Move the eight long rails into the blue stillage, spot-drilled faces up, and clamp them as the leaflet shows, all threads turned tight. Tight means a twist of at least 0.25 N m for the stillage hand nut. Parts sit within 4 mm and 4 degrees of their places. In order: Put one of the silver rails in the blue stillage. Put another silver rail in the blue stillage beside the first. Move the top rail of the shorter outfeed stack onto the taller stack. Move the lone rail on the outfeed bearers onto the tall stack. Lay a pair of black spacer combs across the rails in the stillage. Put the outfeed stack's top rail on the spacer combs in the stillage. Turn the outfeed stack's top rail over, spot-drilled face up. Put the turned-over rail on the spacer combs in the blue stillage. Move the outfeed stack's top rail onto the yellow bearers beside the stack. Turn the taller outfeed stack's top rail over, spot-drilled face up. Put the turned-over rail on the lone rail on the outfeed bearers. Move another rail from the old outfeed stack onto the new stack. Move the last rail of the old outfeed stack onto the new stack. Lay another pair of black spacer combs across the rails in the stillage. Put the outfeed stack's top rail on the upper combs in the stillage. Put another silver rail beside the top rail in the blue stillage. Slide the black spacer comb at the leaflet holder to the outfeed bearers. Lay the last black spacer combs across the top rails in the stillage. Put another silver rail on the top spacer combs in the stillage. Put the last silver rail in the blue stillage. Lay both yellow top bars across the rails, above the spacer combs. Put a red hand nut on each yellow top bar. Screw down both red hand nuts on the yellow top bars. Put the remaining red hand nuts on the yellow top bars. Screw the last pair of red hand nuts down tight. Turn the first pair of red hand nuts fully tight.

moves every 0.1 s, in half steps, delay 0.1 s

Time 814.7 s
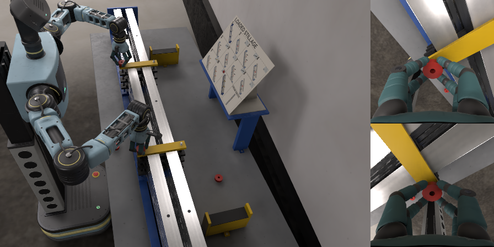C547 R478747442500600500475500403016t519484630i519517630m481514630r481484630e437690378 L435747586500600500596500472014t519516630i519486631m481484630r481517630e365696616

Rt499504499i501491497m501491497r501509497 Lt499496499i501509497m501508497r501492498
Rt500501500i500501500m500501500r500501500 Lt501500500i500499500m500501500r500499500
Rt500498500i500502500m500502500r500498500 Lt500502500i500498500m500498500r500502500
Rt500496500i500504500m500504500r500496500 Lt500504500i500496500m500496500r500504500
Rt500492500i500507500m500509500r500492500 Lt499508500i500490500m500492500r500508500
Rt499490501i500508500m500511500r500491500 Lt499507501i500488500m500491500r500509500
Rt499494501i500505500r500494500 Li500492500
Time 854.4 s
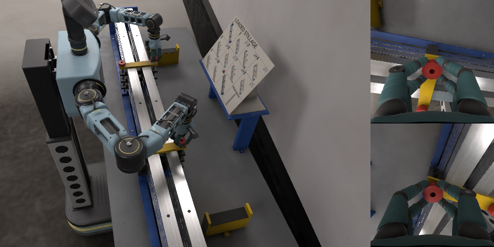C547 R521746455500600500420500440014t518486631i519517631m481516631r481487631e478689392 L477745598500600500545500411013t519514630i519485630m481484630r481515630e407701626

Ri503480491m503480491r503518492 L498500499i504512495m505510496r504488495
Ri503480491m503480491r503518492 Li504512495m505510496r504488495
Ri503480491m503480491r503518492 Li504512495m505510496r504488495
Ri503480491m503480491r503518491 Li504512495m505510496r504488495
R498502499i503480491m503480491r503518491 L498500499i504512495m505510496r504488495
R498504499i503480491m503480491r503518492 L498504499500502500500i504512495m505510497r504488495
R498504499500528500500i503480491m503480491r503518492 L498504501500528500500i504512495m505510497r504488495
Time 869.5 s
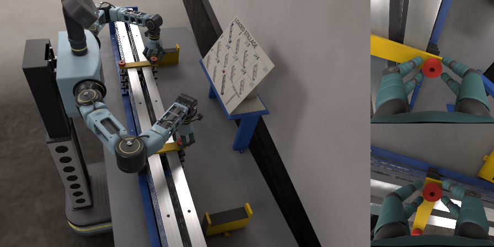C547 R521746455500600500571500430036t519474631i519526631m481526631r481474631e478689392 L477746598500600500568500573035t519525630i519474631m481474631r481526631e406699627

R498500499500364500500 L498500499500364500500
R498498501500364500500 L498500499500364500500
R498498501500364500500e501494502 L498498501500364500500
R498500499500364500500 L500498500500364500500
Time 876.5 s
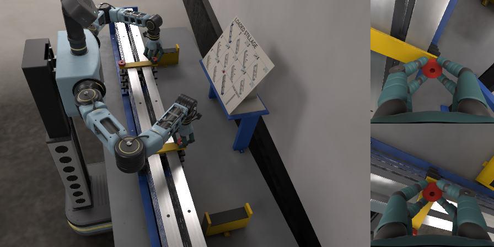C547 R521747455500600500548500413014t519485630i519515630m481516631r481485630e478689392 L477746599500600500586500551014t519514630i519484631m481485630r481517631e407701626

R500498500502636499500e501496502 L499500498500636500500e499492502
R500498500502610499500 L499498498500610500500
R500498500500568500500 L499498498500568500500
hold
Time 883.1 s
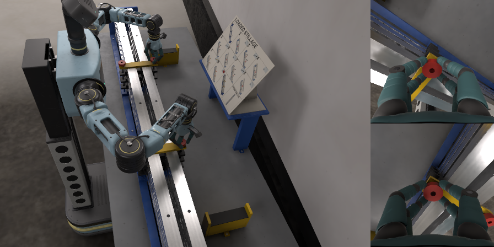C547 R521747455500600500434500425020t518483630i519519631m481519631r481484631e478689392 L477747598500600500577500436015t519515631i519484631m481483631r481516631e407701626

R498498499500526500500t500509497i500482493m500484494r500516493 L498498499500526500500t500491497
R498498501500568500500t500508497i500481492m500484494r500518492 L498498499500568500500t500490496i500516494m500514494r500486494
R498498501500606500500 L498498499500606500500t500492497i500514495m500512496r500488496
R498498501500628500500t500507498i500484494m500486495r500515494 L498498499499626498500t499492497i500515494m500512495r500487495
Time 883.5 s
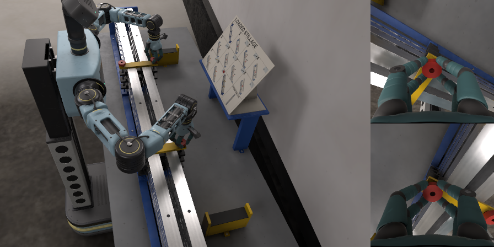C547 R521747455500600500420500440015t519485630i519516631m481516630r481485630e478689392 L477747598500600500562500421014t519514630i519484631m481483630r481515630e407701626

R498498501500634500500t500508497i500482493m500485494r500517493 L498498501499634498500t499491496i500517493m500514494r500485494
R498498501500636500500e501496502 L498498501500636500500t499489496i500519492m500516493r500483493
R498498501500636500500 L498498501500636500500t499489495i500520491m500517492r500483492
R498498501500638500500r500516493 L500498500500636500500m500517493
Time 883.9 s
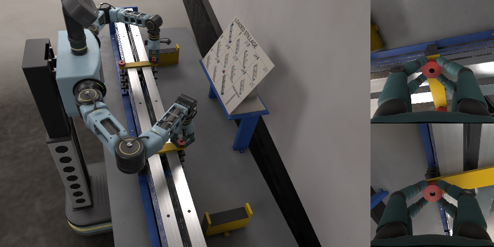C547 R521747455500600500401500511014t519486630i519516631m481516630r481485630e478689392 L477747598500600500491500400014t519514630i519484631m481484630r481515631e407701626

R498498501500636500500 L500498500500636500500
R498498501500636500500 L500498500500636500500
R500498500500636500500e501494504 L500498500500636500500
R500498500500636500500 L500498500500636500500
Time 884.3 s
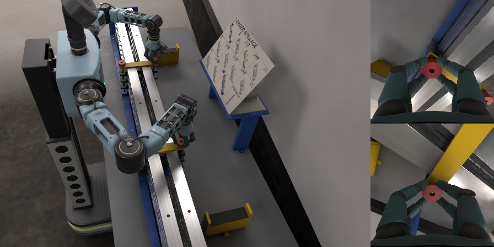C547 R521747455500600500437500578014t519485630i519516631m481515630r481485630e478690392 L477747598500600500423500436013t519514630i519485631m481484630r481515630e407701626

R500498500500636500500 L500498500500636500500
R500498500500636500500 L500498500500636500500
R500498500500636500500 L500498500500636500500
R500498500500636500500 L500498500500636500500i500518492
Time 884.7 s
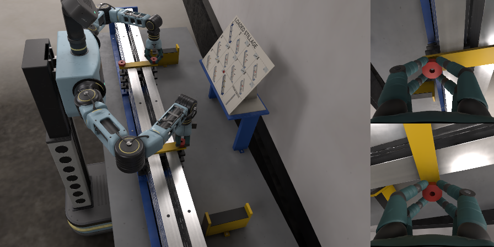C547 R521747455500600500510500599014t519485630i519516631m481515630r481485630e478689392 L477747598500600500400500508013t519515630i519485631m481484630r481515630e406701626

R500498500501636498500 L500498500500636500500
R500498500501636498500e500496500 L499498498500636500500e501492502
R500498500500636500500 L499498498500636500500
R500498500500636500500 L499498498500636500500
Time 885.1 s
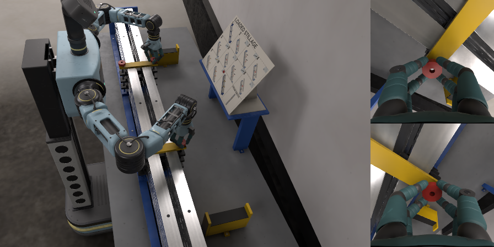C547 R521747455500600500577500564014t519485630i519515631m481515630r481484630e478689392 L477747598500600500435500576013t519515630i519485631m481484630r481515630e406700626

R500498500500636500500 L499498498500636500500
R498498501502636499500 L499498498500636500500
R498498501502636499500 L499498498500636500500
R498498501502638499500e501498502 L499498498500636500500
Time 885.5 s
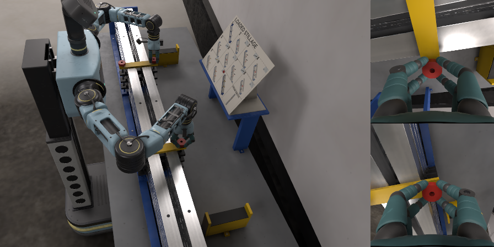C547 R521747455500600500600500491013t519485630i519515631m481515630r481484630e478690392 L477747599500600500506500600013t519515630i519485631m481484630r481515630e406700626

R498498501500638500500 L499498498500636500500
R498498501500636500500 L499498498500636500500
R498498501499636498500 L499498498500636500500
R500498500499636498500e501494502 L499498498500636500500
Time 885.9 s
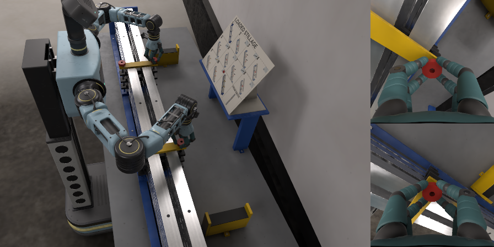C547 R521747455500600500564500423013t519485630i519515631m481515630r481484630e478690392 L477747599500600500575500567013t519514630i519485631m481484630r481515630e406700626

R500498500500636500500t499508497i501484492m501486494r501517492 L499498498500636500500
R501498502500636500500 L499498498500636500500
R500498500500608500500i501484492m501486494r501517492 L499498498500610500500
R500498500500568500500i501483493m501486494r501517493 L499498498500568500500
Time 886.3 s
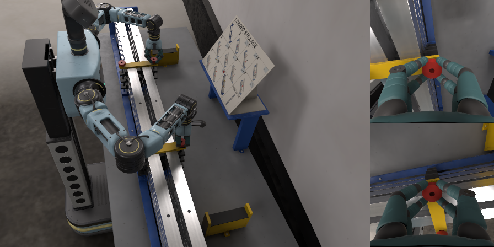C547 R521747455500600500492500400014t519486629i519516630m481515630r481485630e478689392 L477747599500600500600500495013t519514630i519485631m481484630r481515630e407701626

hold
hold
Ri501483493m501485494r501517493
Ri501483492m501485494r501517493
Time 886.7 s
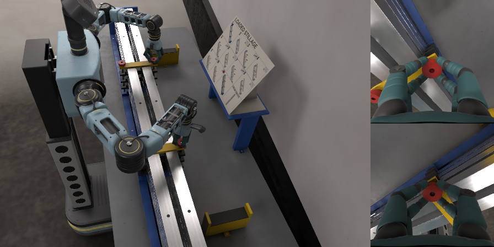C547 R521747455500600500472500404014t519486629i519516630m481515630r481485630e478689392 L477747599499600500597500475013t519514630i519485631m481484630r481515630e407701626

Rt499505498i501488495m501490496r501512495 Lt499492497i501513495m501512495r501488495
Rt500501500i500496499m500497499r500504499 Lt500498499i500504499m500504499r500496499
Rt500499500i500501500m500501500r500499500 Lt500501500i500499500m500499500r500501500
Rt500497500i500503500m500503500r500496500 Lt500503500i500497500m500497500r500503500
Rt500494500i500505500m500505500r500494500 Lt500505500i500495500m500495500r500505500
Rt500490501i500508500m500508500r500491500 Lt499510500i500490499m500491500r500510500
Ri500508500m500509500 Li500490499m500491500r500510500
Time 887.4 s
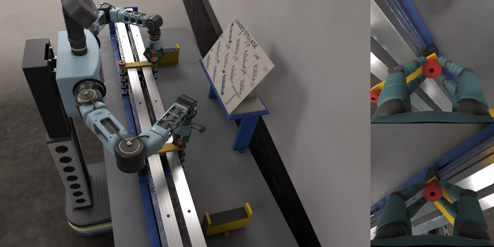C547 R521747455500600500472500404023t519481630i519520631m481520630r481480630e478689392 L477747598500600500597500475023t519519630i519480631m481479631r481519631e407701626

Ri500504500m500506501r500496501 Lt500505501i500494500m500496500r500506500
R496498499500490500500m500502500 L496498499499490498500i500499500
R496498499500452500500 L496498499499450498500
R498498501500410500500m500499500 L498500499500406500500
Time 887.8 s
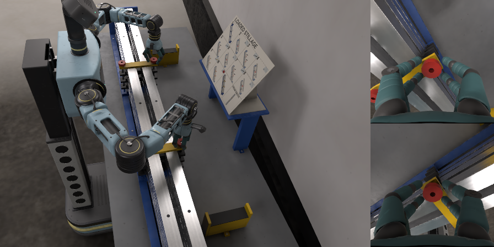C547 R521747455500600500475500403035t519474631i519526631m481527631r481474631e478689392 L477747598500600500598500478037t519526631i519473631m481473631r481526631e406700626

R498500501499380498500 L498500501500372500500e504500499
R500500500499368498500 L500500500500358500500
R498500499500366500500 L498498501500356500500
R498500499500364500500e501496502 L498498499500354500500
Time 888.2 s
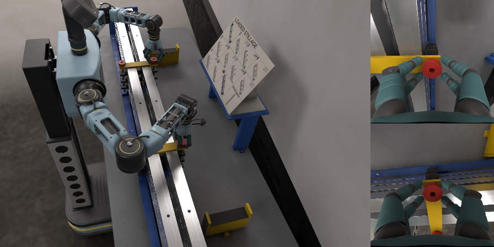C547 R521747455500600500539500408035t519474631i519526631m481526631r481474631e478690392 L477747598500600500589500546036t519526631i519474631m481473631r481526631e406701626

R498498499500364500500 L498498499500354500500
R498498499500364500500 L498500499500354500500
R498498499500364500500 L498500499500356500500
R498500499500364500500 L498500501500356500500
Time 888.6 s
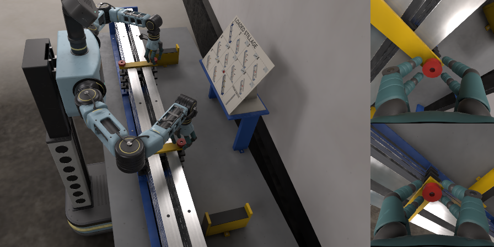C547 R521747455500600500593500462035t519474631i519526631m481526631r481474631e478689392 L477747598500600500525500597036t519526631i519474631m481474631r481526631e406701626

R498500501500364500500 L500498500500354500500e504498501
R498500501500364500500e501498502 L498498501500354500500
R498498501500364500500 L498498501500354500500
R499498498500364500500 L498498499500354500500
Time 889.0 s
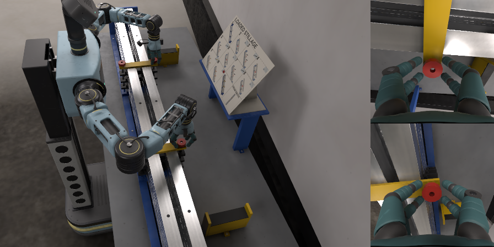C547 R521747455500600500592500538035t519474631i519526631m481526631r481474631e478689392 L477747598500600500446500584036t519526631i519474631m481474631r481526631e406700626

R498498499500364500500 L498500499500354500500
R498500499498366501500 L498500499500354500500
R498500499498366501500e503496503 L498500499499354498500
R498500501500364500500 L498498499499356498500
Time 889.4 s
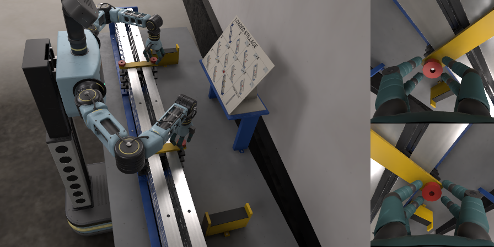C547 R521747455500600500539500592035t519474631i519526631m481526631r481474631e478690392 L477747598500600500401500516036t519526631i519474631m481474631r481526631e407701626

R500498500500364500500 L498498501499356498500
R498498501500364500500 L498498501500356500500
R498498499499364498500 L498500501500354500500
R498500499500364500500 L498500499500354500500
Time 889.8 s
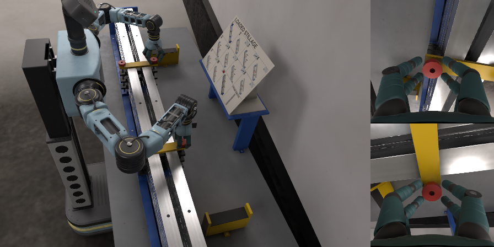C547 R521747455500600500463500593035t519474631i519526631m481526631r481474631e478690392 L477747598500600500422500438036t519526631i519474631m481474631r481526631e407701626

R498500499500364500500e502496501 L498500499500354500500e502506499
R498500499500364500500 L498498499500354500500
R498498501499364498500 L498498501500354500500
R498498501499364498500 L498498501502354499500e501496502
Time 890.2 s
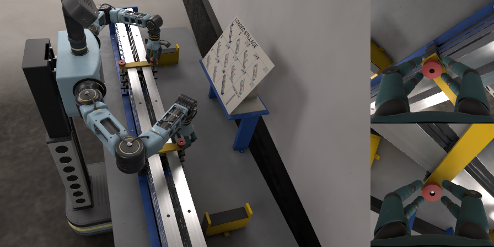C547 R521747455500600500408500540035t519474631i519526631m481526631r481474631e478689392 L477747598500600500494500400036t519526631i519474631m481474631r481526631e407702626

R498498499499364498500e501498502 L498500499502354499500
R498500499500364500500 L498500499502366499500
R498498499500364500500 L498498499500406500500
R498498499500374500500 L498498499500450500500
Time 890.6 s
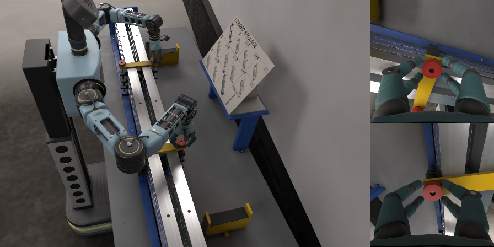C547 R521747455500600500407500464035t519474631i519526631m481526631r481474631e478689392 L477747598500600500567500426036t519526631i519474631m481474631r481526631e407701626

R498498501500412500500
hold
R499500498500484500500
R499500498
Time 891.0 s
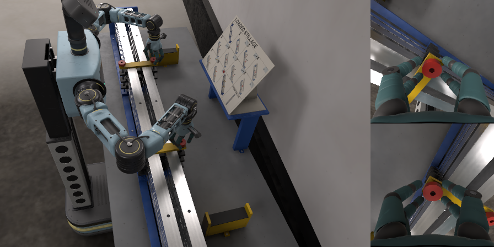C547 R521747455500600500434500425035t519474631i519526631m481526631r481474631e478690392 L477747598500600500577500436036t519526631i519474631m481474631r481526631e407701626

hold
Ri500499500r500502499 Lt500498500
Rt500504500i500495500m500496500r500506499 Lt500494500i500504501m500504501r500496501
Rr500505500
Rt500504500i500496500m500496500r500504500 Lt500494500i500504500m500505500r500495500
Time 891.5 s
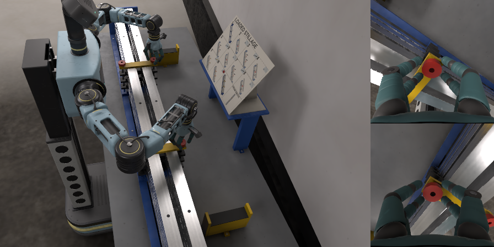C547 R521747455500600500434500425031t519476631i519524631m481524631r481477631e478690392 L477747598500600500577500436031t519522631i519475631m481475631r481525631e407701626

Rt500504500i500496500m500496500r500504500 Lt500494500i500505500m500506500r500494500
Rt500504500i500496500m500496500r500504500 Lt500494500i500506500m500506500r500494500
Rt500504500i500496500m500496500r500504500 Lt500500499m500506500r500495500
Rt500504500i500501500m500501500r500499500 Li500500499m500500499r500494500
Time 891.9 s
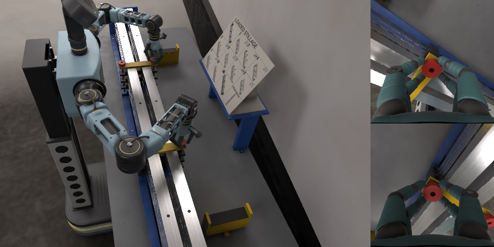C547 R521747455500600500434500425022t519481631i519520631m481521631r481481631e478690392 L477747598500600500577500436022t519517632i519480632m481480632r481519631e407701626

Rt500504500i500501500 Lt500494498i500506498m500506498r500495498
Rt500501500i500495499m500495499r500505499 Lt500489497i500512496m500513496r500488496
Rt500505498i500487496m500488496r500513496 Lt500488497i500515495m500516495r500486494
Ri500487495m500487496 Li500515495
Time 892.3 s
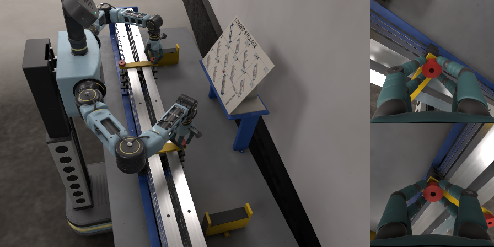C547 R521747455500600500434500425018t519484631i519518631m481520631r481482631e478690392 L477747598500600500577500436017t520514630i519481631m481482631r481517631e407701626

Rt500506498i500487496m500487496r500512496
R498498501499528498500t499507497i500487495m500486495r500513495 L498500501500528500500t499492497
R498498501499570498500t499509496i500486494m500484494r500515494 L498500501500572500500
R498498501500608500500i500485494m500483494r500516493e501494502 L498500501500612500500
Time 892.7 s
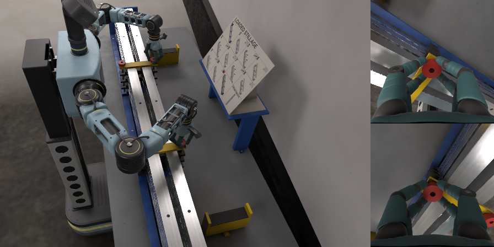C547 R521747455500600500425500434015t519485630i519516630m481519630r481484630e478690392 L477747598500600500567500426016t520514630i519482631m481482631r481517631e407701626

R498498501500628500500t500509496i500484493m500482493r500517493 L498500501499634498500m500515494r500486494
R498498501500634500500t500510496 L498500501499642498500t499490496i500517493m500517493r500484493
R498498501500636500500r500517493 L498500501500644500500t499489495i500519492m500519492r500482492
R498498501500636500500 L500498500500644500500t499488495m500520492r500481492
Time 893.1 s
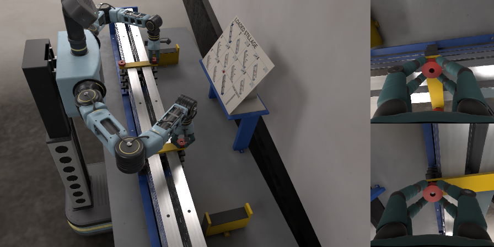C547 R521747455500600500400500502014t519485630i519516630m481518630r481484630e478689392 L477747598500600500495500400015t520513630i519482631m481482631r481517631e406701626

R499498502500636500500 L500498500500644500500
R499498502500636500500 L500498500498644501500
R499498502500638500500e501492502 L500498500500644500500
R499498502500638500500 L500498500500644500500
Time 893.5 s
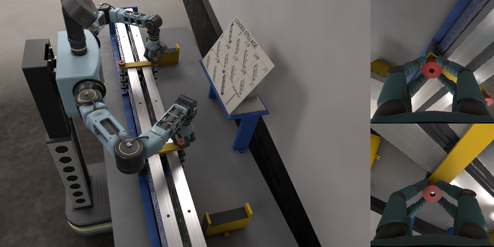C547 R521747455500600500431500572014t520485630i519516630m481517630r481485630e478690392 L477747598500600500424500435015t520513630i519482631m481483631r481517631e406701626

R499498502500638500500 L500498500500644500500
R501498502500636500500 L500498500500644500500
R501498502500636500500 L500498500500644500500
R501498502500636500500 L500498500500644500500
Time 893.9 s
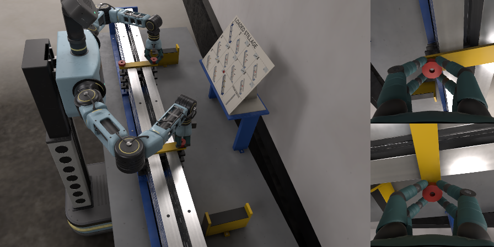C547 R521747455500600500502500600014t520485630i519515630m481517630r481484630e478689392 L477747598500600500401500512015t520513630i519482630m481483631r481517631e406701626

R501498502502638499500 L501498498500644500500e502492501
R500498500502638499500 L501498498500644500500
R500498500502638499500e498492501 L499498498500644500500
R500498500500638500500 L499498498500644500500
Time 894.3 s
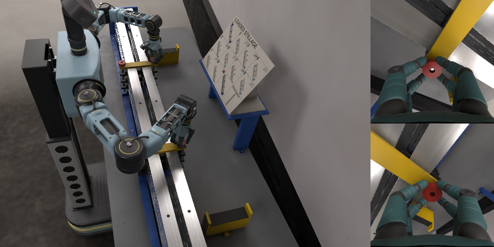C547 R521747455500600500572500570014t520485630i519515630m481517630r481484630e478690392 L477747599500600500441500581015t520513630i519483630m481483631r481517631e406700626

R500498500500636500500 L499498498500644500500
R500498500500610500500 L499498498500616500500
R500498500500568500500t499510496i501486494 L499498498500572500500
hold
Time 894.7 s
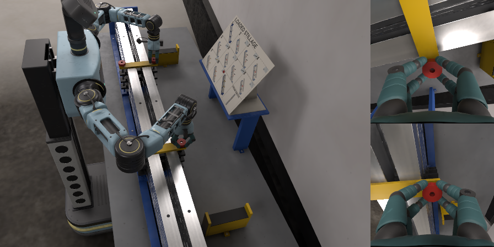C547 R521747455500600500599500513014t520485630i519515630m481517630r481484630e478689392 L477747598500600500505500600014t520513630i519483630m481484631r481516631e406700626

hold
R500496500502504499500
hold
hold
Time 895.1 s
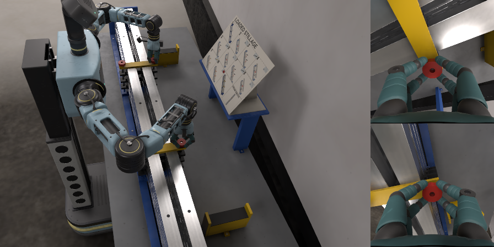C547 R521747455500600500600500509014t520484630i519515630m481517630r481484630e478689392 L477747598500600500509500600013t521512630i519483630m481484631r481516631e406700626

R500498500499528498500 L499498498500546500500
R500498500499550498500 L499498498500594500500
R500498500500550500500 L499498498500630500500
Ri501486495m501483493r501517493 L500498500500636500500
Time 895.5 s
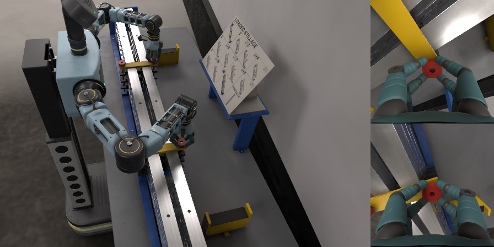C547 R521747455500600500599500489014t519484630i519515630m481517630r481484630e478689392 L477747598500600500546500589013t521512630i519484630m481484631r481516631e406700626

L500498500500600500500
L499498498500556500500
hold
hold
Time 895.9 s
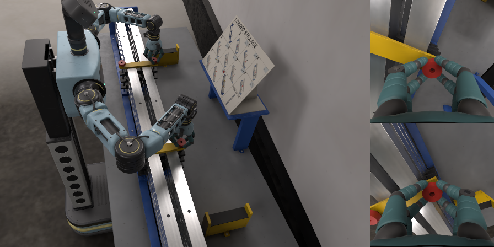C547 R521747455500600500599500485014t519484630i519515630m481517630r481484630e478689392 L477747598500600500579500561011t521511630i519484630m481484631r481515631e406701626

hold
hold
R500498500500530500500 L499498498500548500500
R500498500500552500500 L499498498500588500500
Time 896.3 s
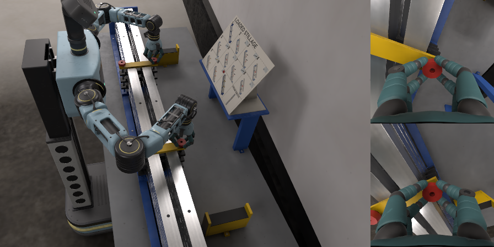C547 R521747455500600500598500482014t519484630i519515630m481517630r481484630e478689392 L477747598500600500582500557011t521511630i519484630m481484631r481515631e406701626

R500498500499550498500 L499498498500586500500
R500498500499532498500i500484493
hold
hold
